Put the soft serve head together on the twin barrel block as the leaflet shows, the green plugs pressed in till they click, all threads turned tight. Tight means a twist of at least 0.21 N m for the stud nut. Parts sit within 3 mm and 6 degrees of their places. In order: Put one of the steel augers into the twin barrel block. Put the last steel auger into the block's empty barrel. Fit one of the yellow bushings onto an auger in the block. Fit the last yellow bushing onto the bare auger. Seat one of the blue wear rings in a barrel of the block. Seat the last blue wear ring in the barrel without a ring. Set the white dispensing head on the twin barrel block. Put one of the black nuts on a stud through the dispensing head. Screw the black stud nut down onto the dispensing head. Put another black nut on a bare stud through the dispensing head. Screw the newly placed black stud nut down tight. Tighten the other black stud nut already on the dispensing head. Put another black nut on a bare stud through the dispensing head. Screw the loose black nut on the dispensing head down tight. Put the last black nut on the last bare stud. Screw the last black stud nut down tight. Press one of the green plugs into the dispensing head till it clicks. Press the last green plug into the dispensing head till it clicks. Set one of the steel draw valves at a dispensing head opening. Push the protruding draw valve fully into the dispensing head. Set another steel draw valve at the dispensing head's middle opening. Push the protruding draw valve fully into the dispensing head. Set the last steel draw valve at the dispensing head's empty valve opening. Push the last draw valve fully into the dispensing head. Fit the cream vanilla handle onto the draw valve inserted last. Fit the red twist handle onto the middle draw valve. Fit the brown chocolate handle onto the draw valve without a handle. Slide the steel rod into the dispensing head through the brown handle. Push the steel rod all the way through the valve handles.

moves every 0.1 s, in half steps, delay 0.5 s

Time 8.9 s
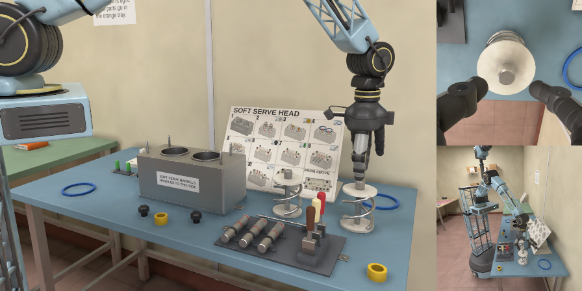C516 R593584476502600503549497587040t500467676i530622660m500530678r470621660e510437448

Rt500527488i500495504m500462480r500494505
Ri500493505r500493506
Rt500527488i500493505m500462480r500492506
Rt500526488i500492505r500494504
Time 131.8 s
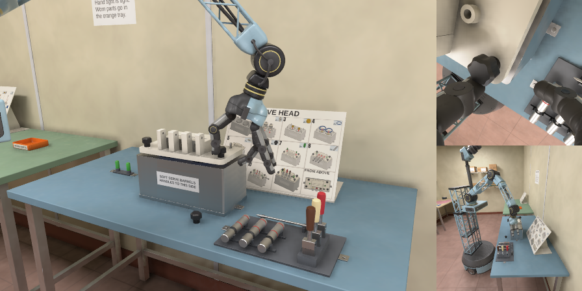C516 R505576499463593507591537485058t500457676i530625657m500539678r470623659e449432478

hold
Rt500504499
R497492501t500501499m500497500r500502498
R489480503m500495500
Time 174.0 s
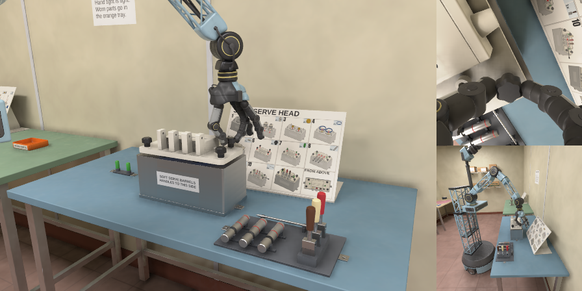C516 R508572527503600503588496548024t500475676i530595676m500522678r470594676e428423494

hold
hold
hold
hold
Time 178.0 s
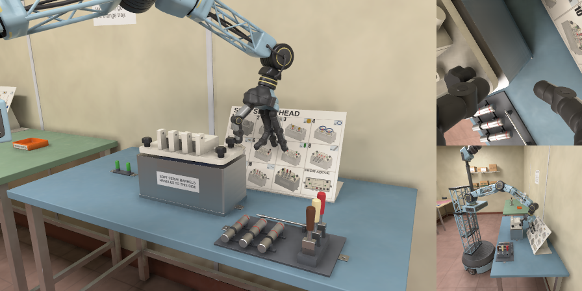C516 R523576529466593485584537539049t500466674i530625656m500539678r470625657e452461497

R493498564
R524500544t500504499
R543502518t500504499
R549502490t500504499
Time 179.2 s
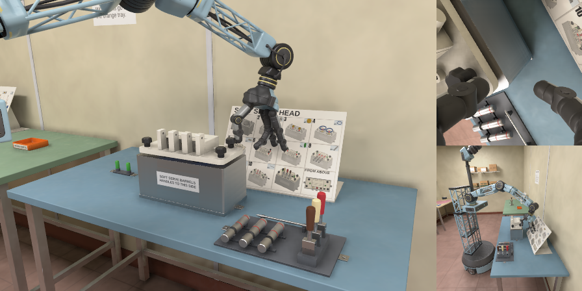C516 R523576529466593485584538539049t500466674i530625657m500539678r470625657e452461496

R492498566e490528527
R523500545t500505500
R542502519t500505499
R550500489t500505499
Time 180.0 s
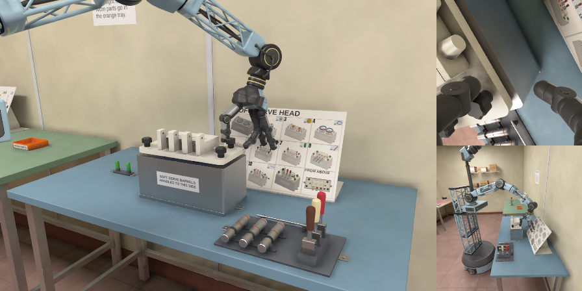C516 R516576537466593484584537540060t500456677i530625657m500539678r470625657e448460501

R454498478t500493501
R450498509t500492501
R451500529t500491501
R465500533t500493501
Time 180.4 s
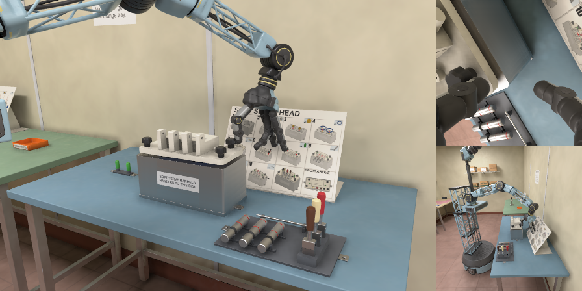C516 R523576529466593485584538539049t500466675i530625657m500539678r470625657e452461497

R484498521
Rt500502500
R502500497t500503500
Rt500504500
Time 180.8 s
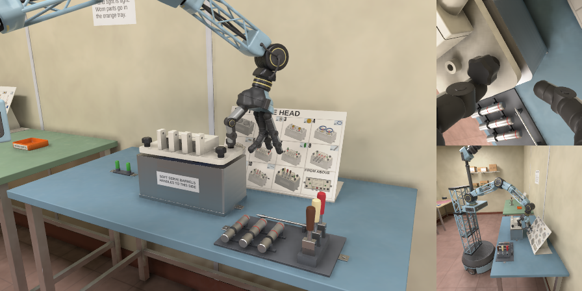C516 R516576525466593485584537540056t500459676i530625657m500539678r470625657e448454497

Rt500504500
Rt500505500
Rt500506499
R503500499t500506499
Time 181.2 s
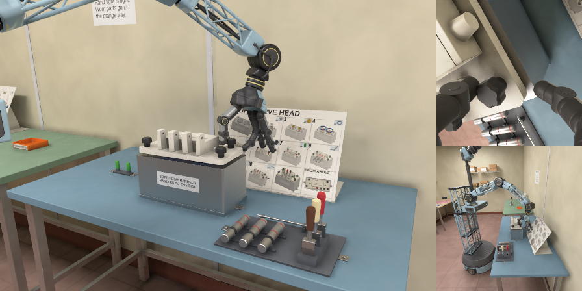C516 R512576529466593485584537540061t500455676i530625657m500539678r470625657e446452499

Rt500507499
R503500502t500507499
R503498521t500508499
R507498542502500501500
R521500546t500510498
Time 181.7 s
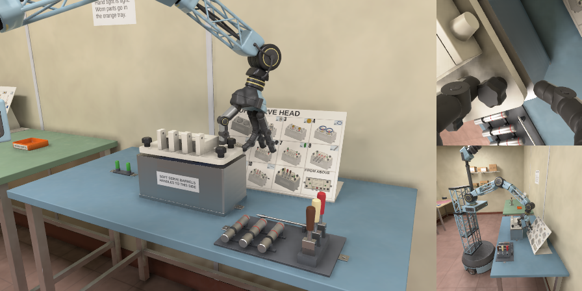C516 R512576529466593485584537540059t500456676i530625657m500539678r470625657e446452499

R539500532t500511498
R549500500
R549500474500500500500t500507499
R533500452
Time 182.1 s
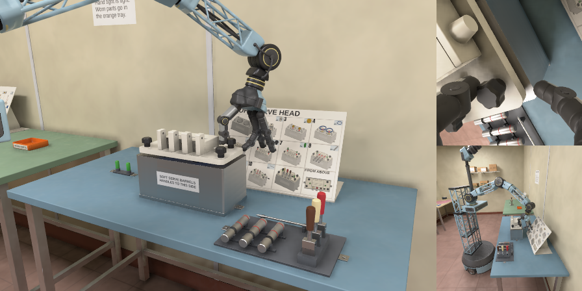C516 R512576533466593485584537540060t500455677i530625657m500539678r470625657e446454500

R510502443t500498501e503480488
R484498454t500494501
R461498471t500491502
R452498498t500490502
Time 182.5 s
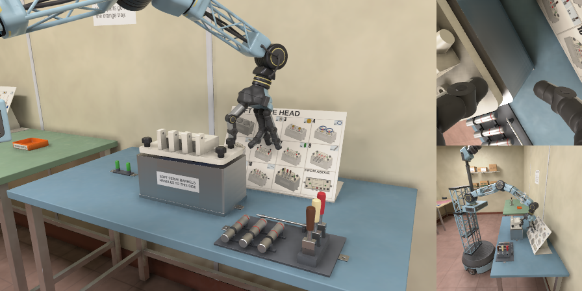C516 R521576536466593485584538539049t500466675i530625657m500539678r470625657e451463498

R445500527t500488502
R458500552t500489501
R478498562t500495500
R502500549t500501500
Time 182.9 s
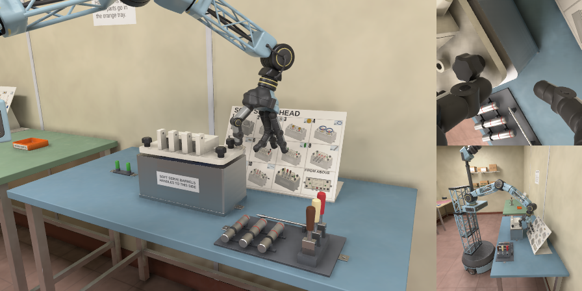C516 R520576525466593485584537540047t500469674i530625657m500539678r470625657e450456496

R521500534t500503500
R533500519t500505500
R540500504
R539502487t500504499
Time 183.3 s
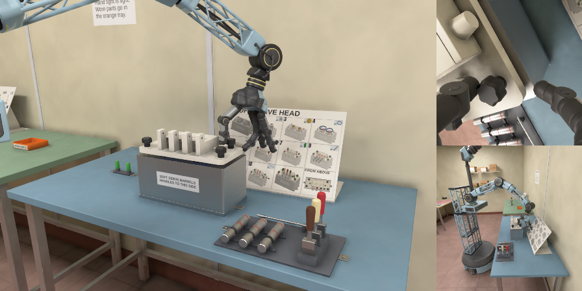C516 R512576531466593485584537540062t500454676i530625657m500539678r470625657e446453499

R537500471t500504499
R527502453t500503499
R513504445
R491500454t500497501
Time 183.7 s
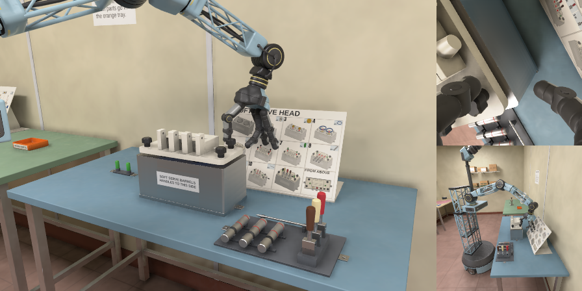C516 R517576538465593485584538540059t500456677i530625657m500539678r470625657e449462500

R475498465t500495501
R463498479t500494501
R458498495t500493501
R467498503t500493501
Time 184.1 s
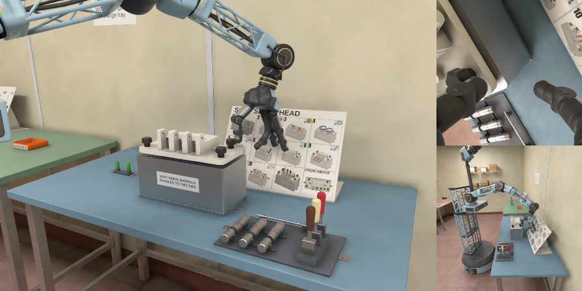C516 R523576530465593485584538539051t500464675i530625657m500539678r470625657e453462496

Rt500494501
hold
hold
hold
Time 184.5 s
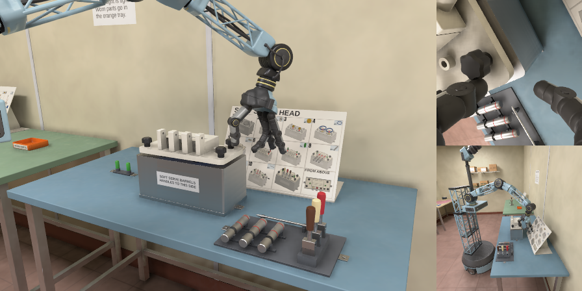C516 R519576525465593485584537540052t500463675i530625657m500539678r470625657e451456496

R500500500t500501500
R500496500t500499500m500497500
R496482495t500501500m500494500e489486503
R492464490501496498500
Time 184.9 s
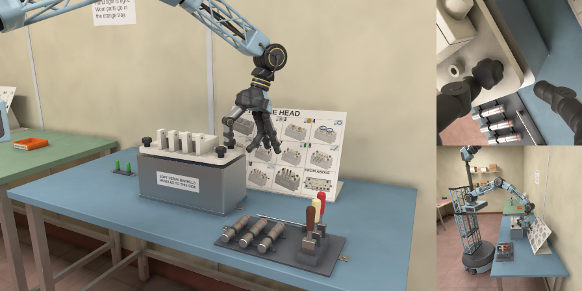C516 R516576525466593485584537540060t500456676i530625657m500539678r470625657e448453497

R488448493504476493500m500499500
R488444500507454488500t500510498i500497502m500488497r500498501
R487452506510438485500t500502500i500499500m500497500r500499500
R484466507512432484500t500504500i500501499m500499500r500501499
R486480503514430485500t500504500
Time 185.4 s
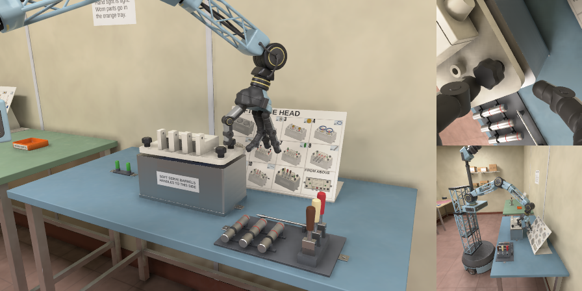C516 R515574525466593485584537540056t500455676i530625657m500535678r470625657e446450497

R486490503517430487500t500505500
R488496504519430488500t500505500
R488500504521430492500t500503499i500499501m500496499
R489502503522430495500t500512497i500494505m500482495r500495505
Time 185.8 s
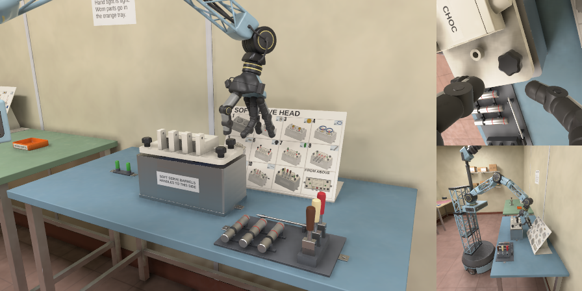C516 R513564525480596482568527568045t500460676i530623658m500528678r470623658e437434496

R490506501520432498500t500501500i500500501m500501500r500499500e515468446
R492510502519438500500t500500501r500501499e524480447
R493516503518446502500e533492448
R494526501514462504500m500504501e534504460
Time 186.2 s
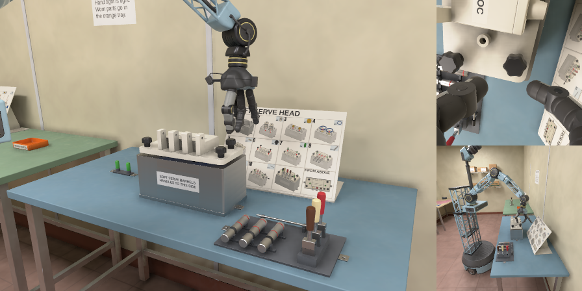C516 R511562526496599489527512596042t500465676i530625656m500530678r470625657e433422488

R498534499508478503500
R497540501503490502500
R499536502
R501520498
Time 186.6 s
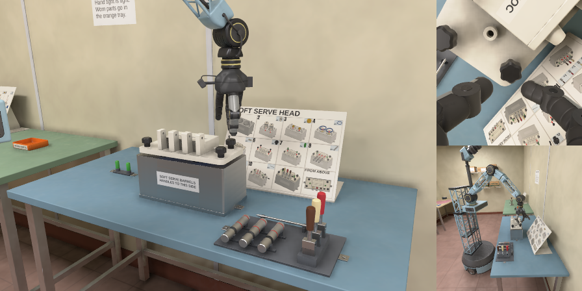C516 R509564527500600502480498598037t500468675i530624658m500528677r470624657e437418477

hold
R498500499
hold
Rt500502500m500498500
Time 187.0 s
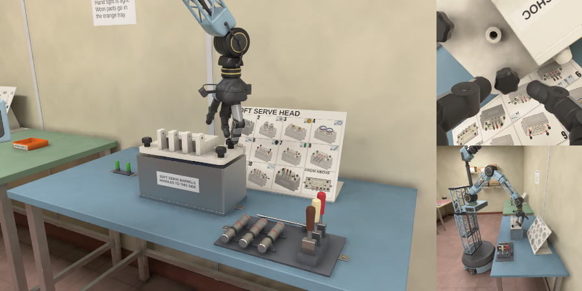C516 R508570527497600507465493594039t500467676i530624657m500530678r470625657e442420475

Rt500505500m500495500
Rt500509500m500492500
Rt500503500m500498500
Rt500507498i500498502m500489497r500497503
